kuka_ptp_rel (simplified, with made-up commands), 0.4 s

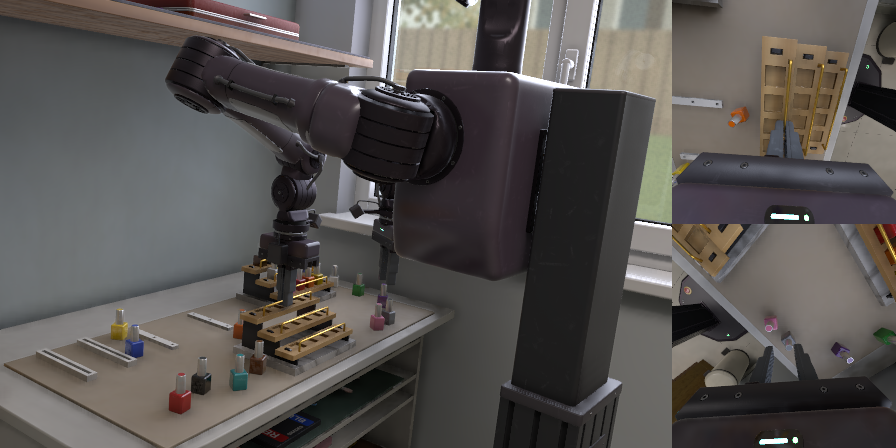R joints 110 59 -123 123 -71 0 -90, 387 -249 117, 0 0 -100, 87 -48 0, 29. L joints 103 15 -115 103 -66 7 -85, 422 28 104, 0 0 -100, -99 -14 0, 2. Torso joints 744. Base. Camera -401 857 470, 64 -75 -18, -74 -66 9

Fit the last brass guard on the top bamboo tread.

L: PTP_REL {A1 0.04, A2 0.05, A3 0.01, A4 0.04, A5 -0.02, A6 0.02, A7 -0.01}
L: GRIP(14.1)
